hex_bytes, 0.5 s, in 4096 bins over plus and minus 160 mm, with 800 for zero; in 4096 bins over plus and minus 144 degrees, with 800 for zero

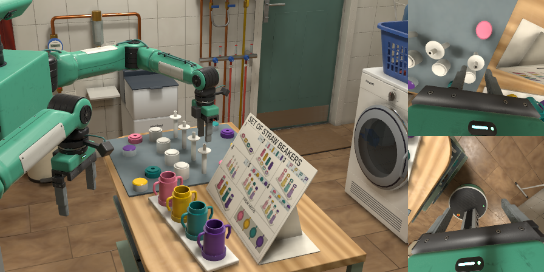R -277 604 989, 0 100 0, -30 0 -95, 110. L 14 719 1593, 1 100 0, 49 0 -87, 42. Base. Camera 873, 1 41 91, 100 -2 0

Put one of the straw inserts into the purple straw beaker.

8008008008008008000008007FF9A1800800800B17800800800
